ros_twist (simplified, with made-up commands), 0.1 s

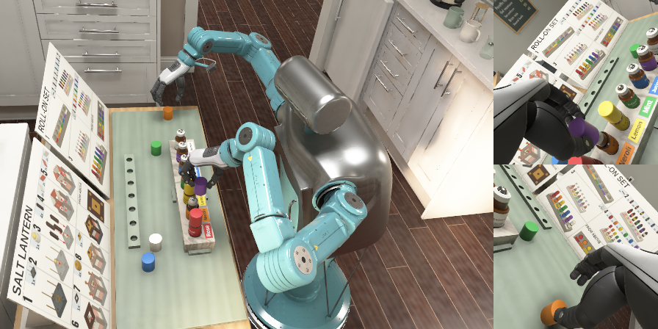R 504 -357 100, 6 3 -100, 94 34 6, 49, tips 15 15 124, 22 79 125, 4 79 125. L 472 105 178, 6 -3 -100, -91 42 -7, 25, tips 15 -25 124, 22 -64 126, 4 -66 125. Base. Camera 642 880 996, -25 -69 -68, -97 22 13

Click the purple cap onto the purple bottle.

right_twist: {linear: {x: -0.002, y: -0.025, z: -0.079}, angular: {x: 0.00, y: 0.00, z: 0.00}}
right_gripper: {position: 0.049}
right_thumb: {thumb_x: 0.000, thumb_y: 0.000, thumb_z: 0.000}
right_index: {index_x: 0.000, index_y: 0.000, index_z: 0.000}
right_middle: {middle_x: 0.000, middle_y: 0.000, middle_z: 0.000}
left_twist: {linear: {x: 0.016, y: -0.242, z: -0.006}, angular: {x: 0.02, y: 0.02, z: 0.08}}
left_gripper: {position: 0.011}
left_thumb: {thumb_x: 0.000, thumb_y: 0.000, thumb_z: 0.000}
left_index: {index_x: 0.000, index_y: 0.000, index_z: 0.000}
left_middle: {middle_x: 0.000, middle_y: 0.000, middle_z: 0.000}
cmd_vel: {linear: {x: 0.000, y: 0.000}, angular: {z: 0.00}}
